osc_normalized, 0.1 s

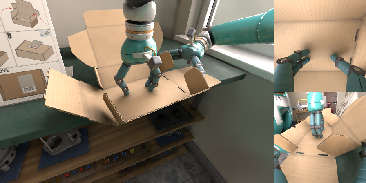R 466 -311 837, -18 93 -32, 98 18 -5, 126, tips 0 -102 126, 12 102 129, -12 102 129. L 444 -174 820, 6 -2 -100, 8 100 -1, 56, tips 0 37 146, 12 -36 147, -12 -36 147. Base. Head -27 38. Camera 184 -38 1035, 70 -36 -61, -45 -89 0

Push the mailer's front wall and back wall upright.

[-0.044, 0.004, -0.013, -0.009, -0.053, -0.007, -1.00, 0.000, 0.000, 0.000, 0.000, 0.000, 0.000, 0.000, 0.000, 0.000, 0.000, 0.000, 0.000, 0.000, 0.000, 0.000, -0.14, 0.000, 0.000, 0.000, 0.000, 0.000, 0.000, 0.000, 0.000, 0.000, 0.000, 0.000, 0.000, 0.000, 0.000]
